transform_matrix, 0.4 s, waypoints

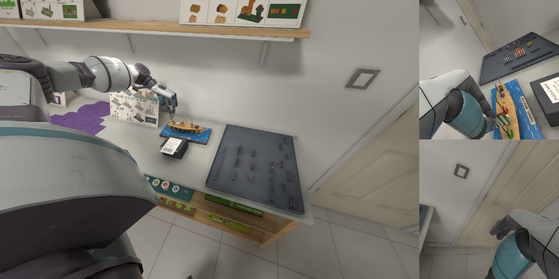R 648 -246 496, 0 0 -100, 100 0 0, 119, tips 21 -14 152, 30 130 154, 6 130 155. L 508 770 165, 6 -12 -99, -70 70 -13, 0, tips 22 -47 153, 25 -66 155, 9 -55 81. Base. Head 48 44. Camera 175 61 640, 49 53 -69, 74 -68 0
right matrix: -0.001 1.000 0.000 0.648 1.000 0.001 0.002 -0.246 0.002 0.000 -1.000 0.496; gripper: 0.119; thumb: 0.021 -0.014 0.152; index: 0.030 0.130 0.154; middle: 0.006 0.130 0.155
left matrix: -0.711 -0.701 0.060 0.508 -0.702 0.702 -0.119 0.770 0.041 -0.127 -0.991 0.165; gripper: 0.000; thumb: 0.022 -0.047 0.153; index: 0.025 -0.066 0.155; middle: 0.009 -0.055 0.081
base: 0.000 0.000 0.000
head: 0.829 0.767

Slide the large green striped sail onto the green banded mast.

right matrix: 0.000 1.000 0.000 0.648 1.000 0.000 0.000 -0.247 0.000 0.000 -1.000 0.496
left matrix: -0.711 -0.701 0.060 0.507 -0.702 0.702 -0.118 0.770 0.041 -0.126 -0.991 0.161; thumb: 0.023 -0.052 0.152; index: 0.026 -0.061 0.153
base: 0.000 0.000 0.001
